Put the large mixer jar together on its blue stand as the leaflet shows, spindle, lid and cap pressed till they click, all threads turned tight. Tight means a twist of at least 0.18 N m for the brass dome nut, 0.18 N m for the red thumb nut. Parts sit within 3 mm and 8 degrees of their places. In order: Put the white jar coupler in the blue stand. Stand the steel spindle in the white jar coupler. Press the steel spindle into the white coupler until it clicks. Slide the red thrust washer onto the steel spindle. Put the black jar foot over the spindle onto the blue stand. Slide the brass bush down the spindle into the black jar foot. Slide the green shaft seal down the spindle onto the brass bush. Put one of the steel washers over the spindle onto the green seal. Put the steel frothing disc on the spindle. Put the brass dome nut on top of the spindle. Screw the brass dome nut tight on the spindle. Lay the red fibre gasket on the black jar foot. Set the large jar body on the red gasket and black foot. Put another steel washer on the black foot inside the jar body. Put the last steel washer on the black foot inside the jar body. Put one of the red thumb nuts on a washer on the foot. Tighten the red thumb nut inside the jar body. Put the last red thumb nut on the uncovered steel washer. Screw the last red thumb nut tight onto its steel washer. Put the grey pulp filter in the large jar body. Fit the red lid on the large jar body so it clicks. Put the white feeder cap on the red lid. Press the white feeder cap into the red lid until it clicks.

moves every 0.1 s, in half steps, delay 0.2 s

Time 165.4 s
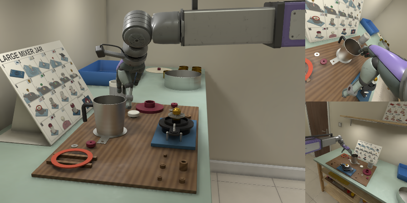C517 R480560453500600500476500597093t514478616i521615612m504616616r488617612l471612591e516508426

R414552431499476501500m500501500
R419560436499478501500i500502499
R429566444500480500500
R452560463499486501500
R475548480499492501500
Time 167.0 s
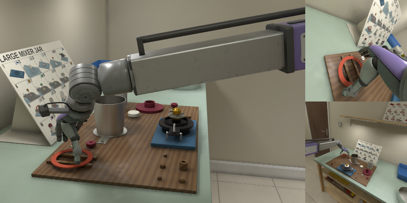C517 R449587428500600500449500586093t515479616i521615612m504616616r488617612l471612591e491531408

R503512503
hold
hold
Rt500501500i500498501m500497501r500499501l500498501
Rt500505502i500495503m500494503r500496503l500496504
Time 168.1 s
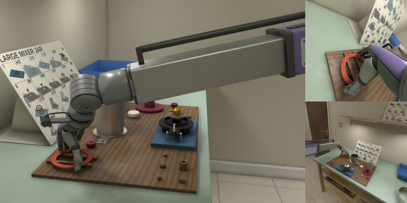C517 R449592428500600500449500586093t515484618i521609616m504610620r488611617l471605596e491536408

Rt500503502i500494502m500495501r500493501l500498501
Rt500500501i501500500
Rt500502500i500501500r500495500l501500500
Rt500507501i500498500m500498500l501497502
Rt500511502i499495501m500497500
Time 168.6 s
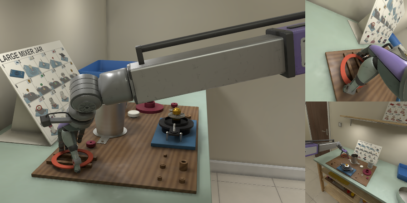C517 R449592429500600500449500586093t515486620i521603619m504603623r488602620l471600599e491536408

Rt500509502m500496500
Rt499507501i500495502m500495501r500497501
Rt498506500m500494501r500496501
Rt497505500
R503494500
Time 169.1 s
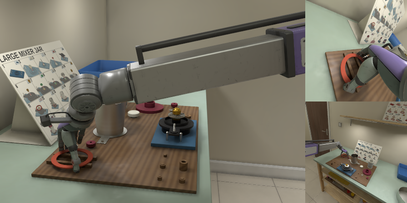C517 R449592428500600500449500586093t516489621i521604619m504604622r487601619l472597601e491536408

R506478503
R514458508
R540442525
R565434542
R584442555t497506501r501497501
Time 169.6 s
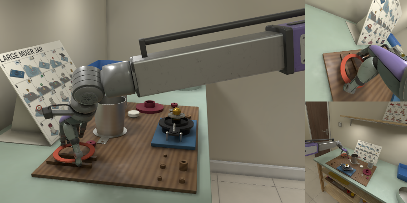C517 R451586430500600500449500586093t515488621i522603619m504604622r487601619l472597601e492532409

R591452562
R595462564
R598466564
R598468564
R596468565
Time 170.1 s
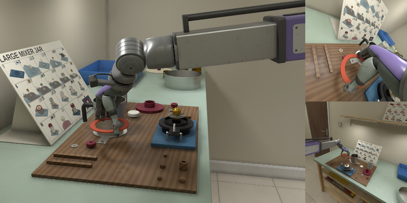C517 R474573445500600500449500586093t514488621i522603619m504604623r488601619l472597601e514520422

R598470566
R598472566
R599478565
R599488565
R593510562
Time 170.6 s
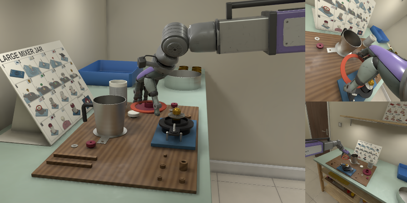C517 R501565463500600499449500586093t514488621i522603619m504604623r488601619l472597601e540512436

R581530555
R552542535
R524542516
R508526506
hold
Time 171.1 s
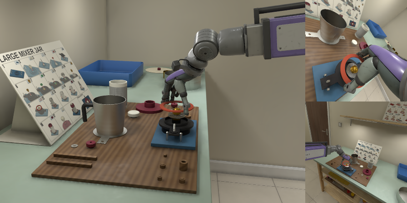C517 R520571476500600499449501586093t514488621i522603619m504604623r488601619l472597601e561516447

hold
hold
R500500500
Rt499505500i499496501m501494501
hold
R503498500
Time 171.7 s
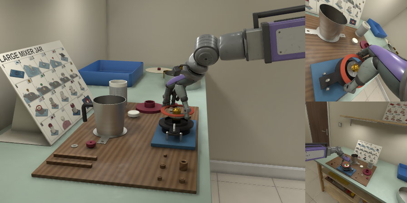C517 R521574476500600500449500586093t514488621i522603619m504604623r488601619l472597601e562518448

hold
hold
hold
R500502503
R499506504
R499506504
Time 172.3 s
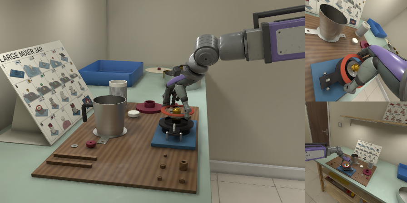C517 R521574476500600500449500586093t515488620i521603619m505604623r488601620l472597601e562518447

hold
R501508501
R503516500
R503520500
R501520501
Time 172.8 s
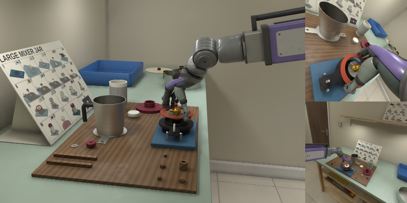C517 R520576477500600500449500586093t515488620i521603619m505604623r488601620l472597601e561520448

R501520501
R501518501
R501510501
hold
hold
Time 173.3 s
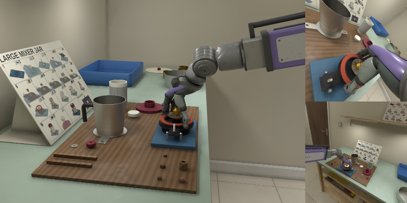C517 R520582477500600500449500586093t515488620i521603619m505604623r488601620l472597601e561525448

Rt500503501i500498501m500497501r500498500
Rt500499500i499500500m499500500r499500500
Ri500501500m500501500r500501500
Rt499499499i500501499l500501499
Ri500501499m500501500r501501500
Rt500499499i500501499m500501500r500502500l500502499
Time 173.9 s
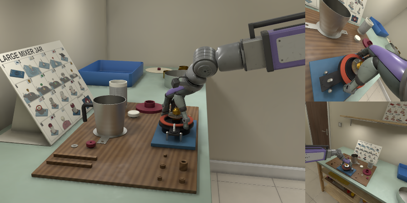C517 R520582477500600500449500586093t515486620i521604619m504605622r487601619l472597601e561525448

Rt500497498i500503498m500503499r500501501
Ri500502498m500503499r500502500
Rt500499499r500502500l500501499
Rt500501501i500501499m500503498r500505498l500504498
Ri500502499m500503498r500507496l500506496
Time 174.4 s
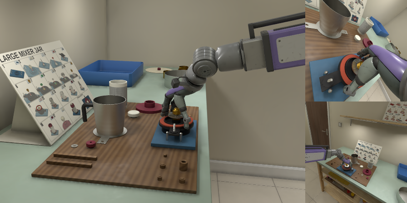C517 R520582477500600500449500586093t515484618i521607618m504608622r488604620l472599600e561525448

Rl500507495
R503492500r500503498
R506476500496498499500
R508474500t500504502i500496502m500496502r500497502l500494504
R506484500t500507503i500493504m500492504r500494504l500492505
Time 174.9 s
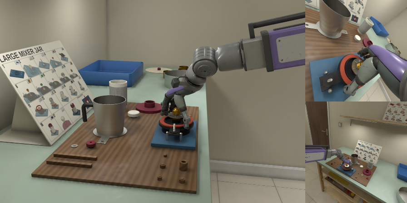C517 R520581477500600500449500586093t515485619i521609616m504611620r488611616l472606595e561525448

Rt500510502i500491504m500490503r500491503
Rt500510501i500491503m500489501r500489502
R501500501i500497501m500496500r500495500
Rm500496500r500496500l500499501
Rt500502500r500498500l500497502
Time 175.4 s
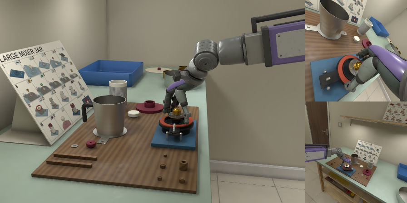C517 R521578477501600498448502586091t515494622i521600620m504601623r488602620l472599600e562521449

Rl500501500
Rl500499500
Ri500498501l500499501
Ri500497501
Ri500497501l500501500
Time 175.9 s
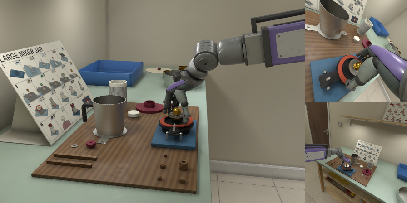C517 R521578477501600498448502586084t515499622i521600620m504597623r488598620l472598600e562522449

Rl500499500
hold
hold
R503508500l500498501
R503520500
R503524500
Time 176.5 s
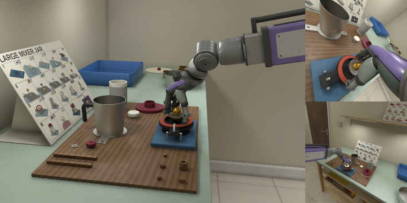C517 R521578477501600498448502586083t515499622i521596621m504597623r488598620l472596601e562522449

R503524500m500499500
R500522500499502499500t501499500
hold
Rm499498502
Rm499498502
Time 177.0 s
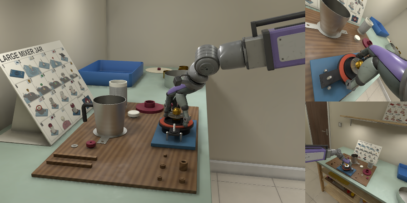C517 R521581477500600499449501586083t514499622i521596621m504598622r488598620l472594602e562524448

Rt502499501m499497502
hold
R501518501t502498501i500501500m499499503r500501500l500502499
R501510501t502494500i500504499m499503502r500504500l500505498
R501500501t502491500i500505498m499506502r500506500l500505498
R500490503t502491499m499507501l500504498
R500484503t500496499m499506500l500502499
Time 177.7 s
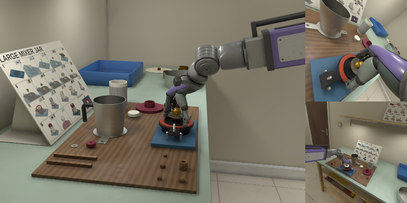C517 R521580477500600500449500586085t515497622i521597621m504598623r488599620l472596601e562524448

R501486501t499501500m500501499
Rm501499499
R501498501m501499499
hold
hold
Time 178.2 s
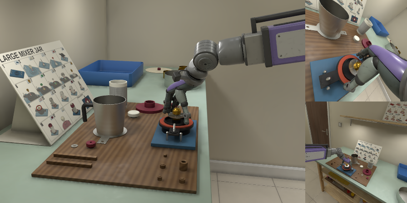C517 R521578477501600498449503586093t515491622i521601620m504603623r488604620l472600599e562522449

R500480500t500498500i500502499m500502500r500502500l500502499
R493460501t500495498i500506497m500506498r500505498l500505497
R459454504500502500500t500492496i500509495m500509496r500508496l501505496
R421456506501504501500t498490495i500511494m500511494r500509495l500510493
R397458507501504501500t499492496i500508495r500508495l500507495
R387462509501504501500m500504497r500506496l499505496
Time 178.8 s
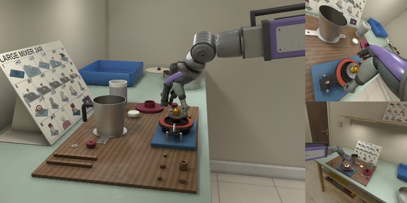C517 R517571477501600498450503586093t515487620i521607617m504609621r488609618l472604597e558516449

R383466507501506501500t501498499r500504497
R383468507501506501500
R384476509501504501500r500502498
R390484509503504503500r500499499
R418502506501504504500r500498500
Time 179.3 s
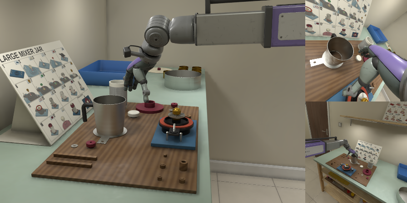C517 R487562479501600499454502589093t515479617i521615612m504616616r488618613l471611591e527509451

R452516503500502503500
R480512503
R496502501
hold
hold
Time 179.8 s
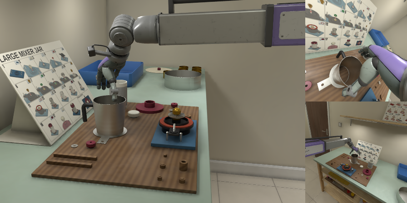C517 R467562480500600500456501590093t515479616i521615612m504616616r488617612l471611591e507510452

R504498501
hold
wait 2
R506512500
R506526500t500502500i500498501m500498501r500499501l500498501
R504530499t500505502i500495503m500495503r500495503l500495504
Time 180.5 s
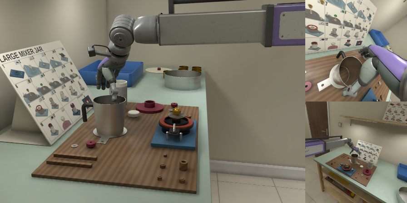C517 R467562480500600500456500590093t515479616i521615612m504616616r488617612l471611591e507510452

R503526500t500505502r500495503
R503516500i500496503m500496503r500495503l500495504
Rt500502501i500496503m500496503r500496503l500496503
Ri500495503m500495503r500496502l500495503
Rt500502501i500494503m500495502r500495503l500494503
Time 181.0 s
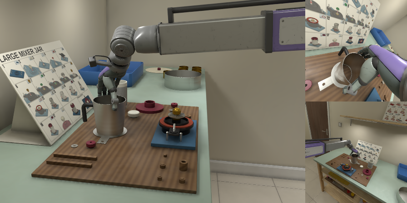C517 R467569480500600500456500590093t515483618i521610615m504612619r488612615l471607595e507516452

Rt500503502i500498501m500494502r500494502
Rt500504502m500495501l500499501
Rt500505503r500495500
Rt500505502m500500499r500495500
Rt500506501i500495502m500498500l501498501
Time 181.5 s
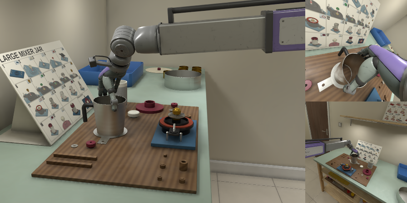C517 R467569480500600500456500590093t515486620i521606618m504604623r488605619l471599599e507516452

Rt500518502i500489503m500494501l501497502
Rt501530502i500483505m500490502r500496501
Rt500532502i500483505m500489502r500494501
Rt500532502i499483504m500488501l500499501
hold
hold
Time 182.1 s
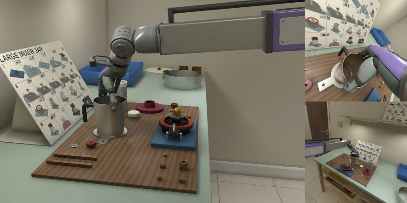C517 R467569480500600500456500590093t515490622i521603619m504602623r487599619l472597601e508516451

Rm501490501
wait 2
R506482503
R513462501
R535440499
R561426496
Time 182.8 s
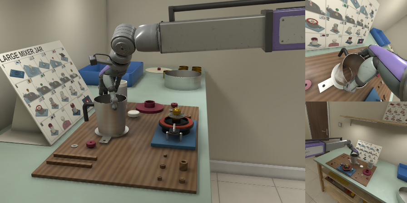C517 R468567480500600500456500590093t515489622i521602619m504601623r487598619l472596601e508515452

R581426496
R591436494
R596444494
R599446494t499533502i499486504r501496501
R602452494
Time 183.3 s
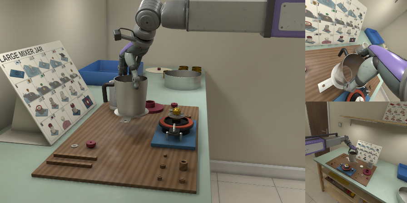C517 R486550479500600500456500590093t515489622i521602619m504601623r487598619l472596601e524501450

R605458494
R605470494
R596486494
R566508496
R535524499
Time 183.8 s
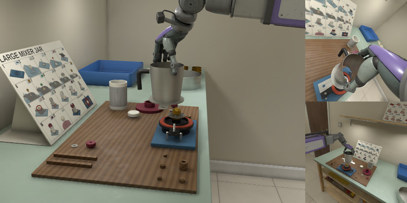C517 R511540477499600500456500590093t515489622i521602619m504601623r487599620l472596601e551491447

R513518501
R504506501
hold
hold
hold
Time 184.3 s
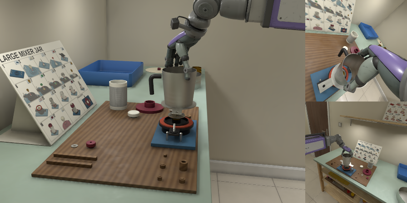C517 R520543476500600500456500590093t514489622i521602619m504601623r487599620l472596601e560494446

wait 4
R500500506500502503500
R499504507500504503500
R500502506500504503500
R500502503
R501512501t501533502i498487503m500490501r502495501
R503524500
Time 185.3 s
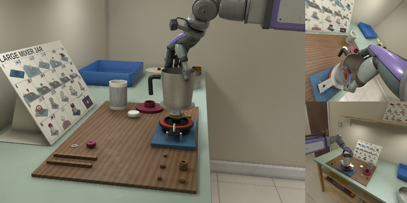C517 R520544477498600500458500591093t514489622i521602619m504601623r487599620l472596601e560495447

R503532500
R501534501
R501534501
R503530500
R503526500
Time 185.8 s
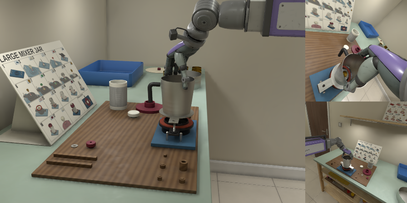C517 R520550477498600500458499591093t515489622i521602619m504601623r488598620l472596601e560501447

R501518501
R501508501
hold
hold
R503500500t500516503i499494502m500495501r501498500
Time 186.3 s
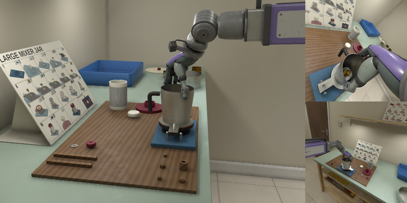C517 R520558477498600500458499591093t515489622i521602619m504601623r488598620l472596601e560506447

R503500500500498500500t499500500i500499500m499500500r500501500
Rt500499500i500501500m500501500
R500494500r500501500l500501499
R493476499t500500499i500501500m500501500r500501500
R484458496t500500499m500501500r500501500l500502499
R480454494t498496496i500505497m500505498r500505500l500504498
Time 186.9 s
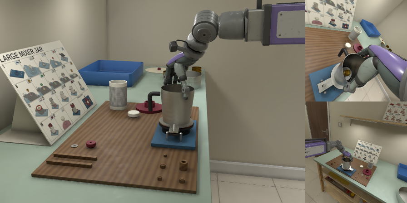C517 R520558477498600500457499590093t515487621i521604619m503603623r488600620l472596601e560506447

R480462494t497494496i500507495m501509495r500511496l500507495
R487478496t500496498i500506496r500511495
Rm500505497l500506496
Rm500502499l500505496
Rt501500500m500501500
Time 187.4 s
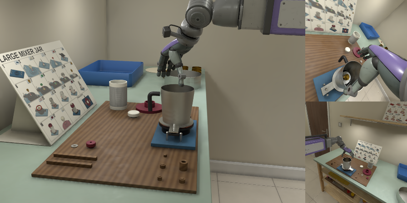C517 R515548476498600500457499590093t513482617i521609616m504609620r488608618l472602598e556498446

Rr500501500
Rt500501501i499499501m500495501r500499501
Rt500503502i497497502m500471502r500481505l500494504
Rt500506503i496494503m500445491r500453501l501471511
Rt500507503i496493503m502435472r502431479l506441501
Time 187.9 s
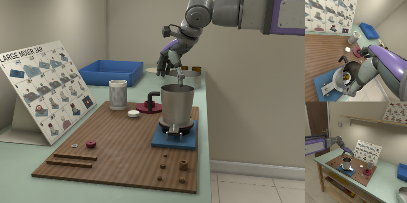C517 R515548476498600500457499590093t515482618i520611615m504610619r488612615l472608594e556498446

Rr504439460l508436479
Rm502480481r503466468l508454468
Rm501494492l504481477
Rm500496493l503495489
Rr501498494l502498495
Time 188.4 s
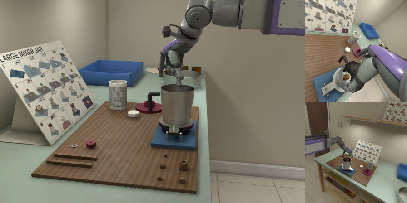C517 R515548476498600500457499590066t515490622i516603618m506540593r491533585l480535579e556498446

hold
hold
hold
hold
R492502497500498500500t500503501i499494502
R480508494500496500500t500506500i499483497
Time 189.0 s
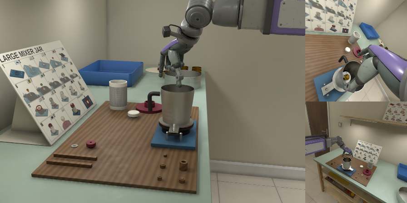C517 R515548476498600500457499590065t515490622i516603618m506536587r492531579l482532571e556498446

R463516489500492500500t500509500i499480491
R450522485500490500500t500511500i501482485
R438528480500488500500t500510498i502488488
R431530476500488500500t500511491i502490494
R429532475500486500500t500510488i501491499
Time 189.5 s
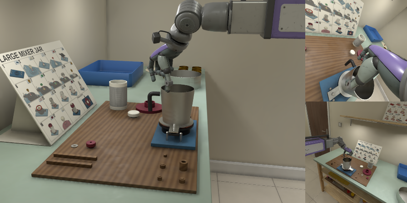C517 R505553473499600500452499588043t515501622i515580608m506536587r492531579l482532571e549501445

R429532477499486501500t501510488i501495500
R429532477499486501500t501510491i500496500
R428532476500486500500t501510494
R428530476500486500500t501510496i500498500
R431530476499486501500t500502500i501496499r500500498
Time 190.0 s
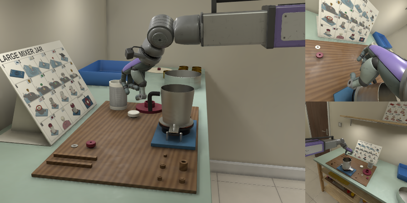C517 R487561467499600500442500581023t516516608i517571606m506536587r492531579l482532571e532509442

R431532476499486501500t500505499i501491497m501499497r500499496l501500498
R429534477500486500500t500500499i500500499m501500500r500500499l500501500
R431536479500486500500t501501498i500502500m500500501
R434538479500488503500t501501499i499505501
R436542479500488503500l500500501
